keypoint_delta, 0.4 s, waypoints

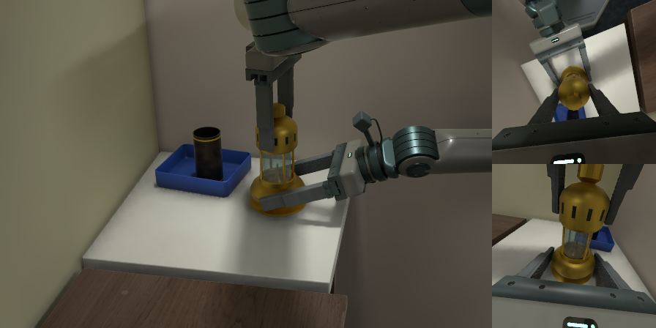R 24 646 1176, -91 35 21, 23 0 97, 99. L 31 539 1175, 0 100 0, -42 0 -91, 72. Base. Camera 675, -2 45 89, 100 4 0

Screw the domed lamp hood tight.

R500500501501499508496499489 L500500501495501513504501486 B500500500
